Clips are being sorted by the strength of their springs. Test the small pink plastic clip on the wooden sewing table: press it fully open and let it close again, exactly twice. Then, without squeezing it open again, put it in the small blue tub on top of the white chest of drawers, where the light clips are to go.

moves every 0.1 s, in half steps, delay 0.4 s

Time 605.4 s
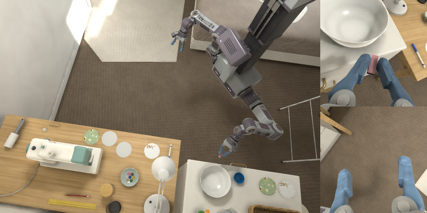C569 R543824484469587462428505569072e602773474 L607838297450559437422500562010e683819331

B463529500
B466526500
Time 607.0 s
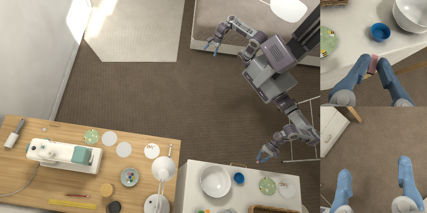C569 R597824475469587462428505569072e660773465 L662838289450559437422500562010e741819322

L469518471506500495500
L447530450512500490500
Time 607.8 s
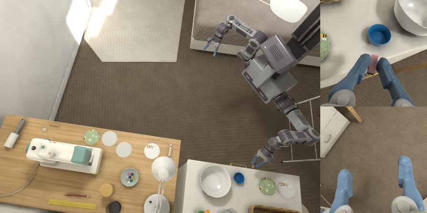C569 R597824475469587462428505569072e660773465 L654843281454566441421500562010e734816322

L449526453509500492500
L465516469
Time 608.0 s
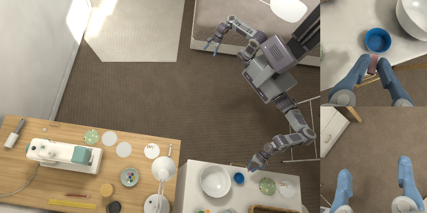C569 R597824475469587462428505569072e660773465 L647847275457571444421500562010e726813322

hold
hold
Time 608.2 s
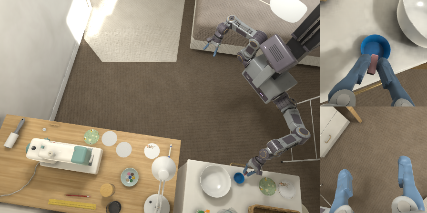C569 R597824475469587462428505569072e660773465 L641850269459575448422500562010e717812322

hold
hold
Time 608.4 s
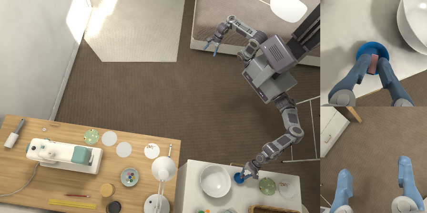C569 R597824475469587462428505569072e660773465 L637853265461578451422500562010e705812325

R499500498
L500502500
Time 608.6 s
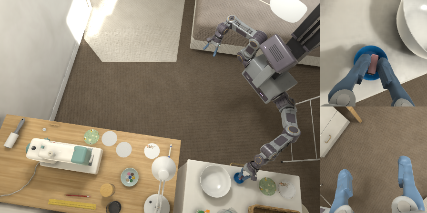C569 R597824475469587462428505569072e660773465 L636853265461578451422500562010e704812325

L497512497
L494524492501500502500
L494538492
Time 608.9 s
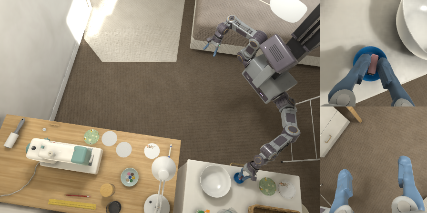C569 R597824475469587462428505569072e660773465 L636853264461578450422500562010e703812325

L493544495
L497544497
L499538498
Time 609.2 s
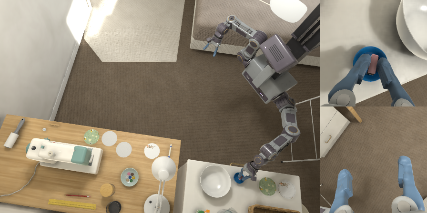C569 R597824475470587462428505569072e660773465 L636853264461578450422500562010e703812325

L499528498
L500518500500500500507
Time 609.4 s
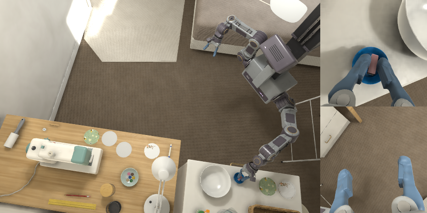C569 R597824475469587462428505569072e660773465 L635856264461578451422500562010e703814325

hold
L500504500
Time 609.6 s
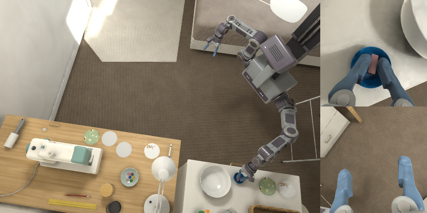C569 R597824475470587462428505569072e660773465 L635859263461578451422500562010e703815324

hold
hold
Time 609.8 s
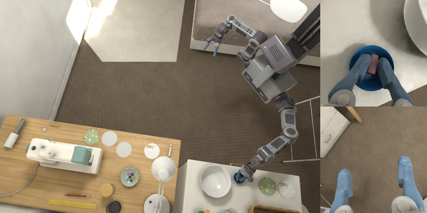C569 R597824475469587462428505569072e660773465 L635862263461578451422500562010e703816324

hold
hold
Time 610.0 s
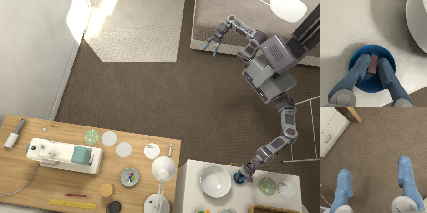C569 R597824475469587462428505569072e660773465 L635863263461578451422500562013e703817323

L501486502
L503470503
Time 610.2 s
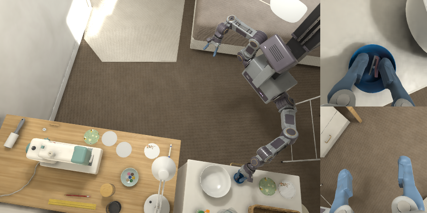C569 R597824475469587462428505569072e660773465 L635863263460578451422500562017e703817323

L508448509
L513430516498500501540
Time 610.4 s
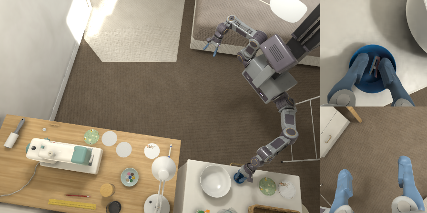C569 R597824475469587462428505569072e660773465 L635863263460578451422500562017e703817323

L525422531494500505540
L536420545489500509540
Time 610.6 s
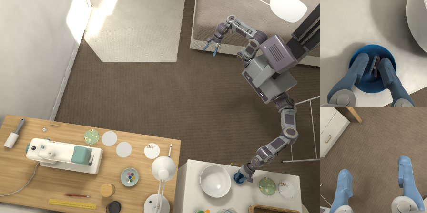C569 R597824475469587462428505569072e660773465 L635863263461578451422500562017e703817323

L545426556486500511540
L547434558484500513540
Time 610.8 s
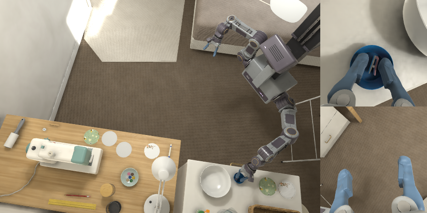C569 R597824475469587462428505569072e660773465 L635860264460578451422500562017e704815324

L542444551486500511536
L534456542489500509500
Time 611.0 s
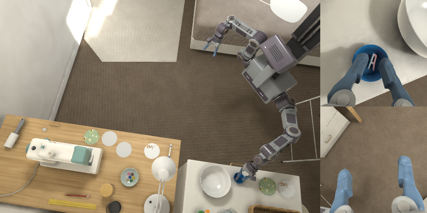C569 R597824475469587462428505569072e660773465 L636854265460577450422500562020e706812324

L523470528
hold
